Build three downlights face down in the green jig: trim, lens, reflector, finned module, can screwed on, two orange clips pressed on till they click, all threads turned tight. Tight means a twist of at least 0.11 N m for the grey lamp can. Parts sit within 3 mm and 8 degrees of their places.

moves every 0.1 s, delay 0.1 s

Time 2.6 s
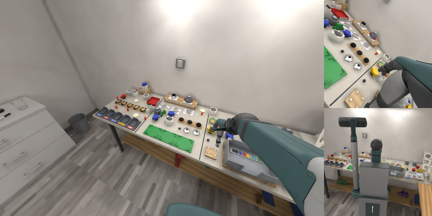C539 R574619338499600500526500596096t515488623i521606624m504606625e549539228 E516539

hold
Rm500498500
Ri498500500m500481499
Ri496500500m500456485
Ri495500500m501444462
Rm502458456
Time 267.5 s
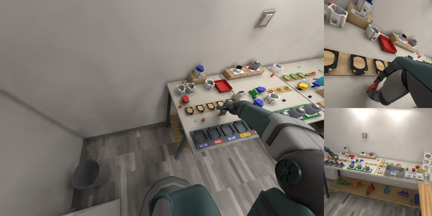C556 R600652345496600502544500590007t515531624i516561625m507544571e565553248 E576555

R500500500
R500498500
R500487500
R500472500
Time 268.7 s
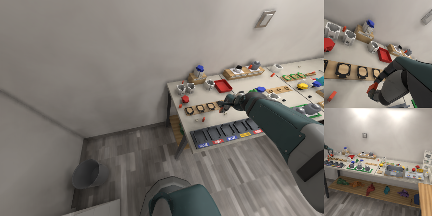C556 R586627334496600503538499593007t515531624i516561625m507544571e555538228 E576555

R453500465499493500500
R453501465500492501500
R453501465500492501500
R453501465499491501500
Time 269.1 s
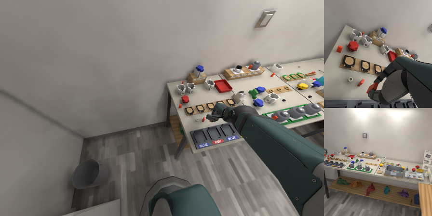C556 R568627319496600502529499596007t515531624i516561625m507544571e548533214 E576555

R454500465499491500500
R455500467499490501500
R463500473499492501500
R472501481499494501500
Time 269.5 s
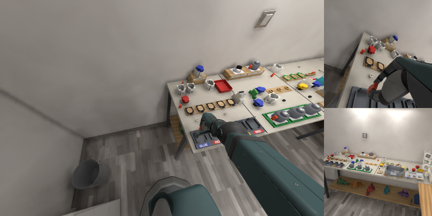C556 R550627305496600501516499599007t515531624i516561625m507544571e544531199 E576555

R483501490500496501500
hold
hold
R499500500
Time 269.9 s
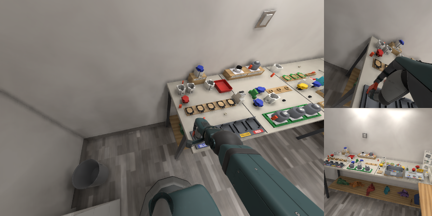C556 R543628299495600501510500599007t515531624i516561625m507544571e543531193 E576555

hold
R500499500500500500500
R500499500
hold
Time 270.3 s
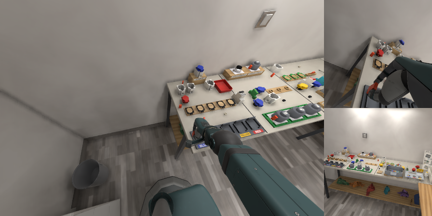C556 R543627299495600501510500599007t515531624i516561625m507544571e543531193 E576555

R499499500
hold
hold
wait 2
B504500500
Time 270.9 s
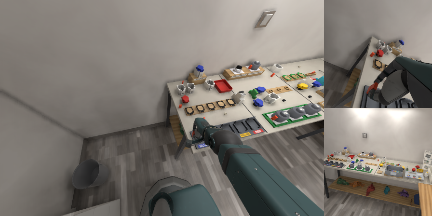C556 R543627299495600501510500599007t515531624i516561625m507544571e543531193 E576555

B509500500
B515500500
B521500500
B526500500
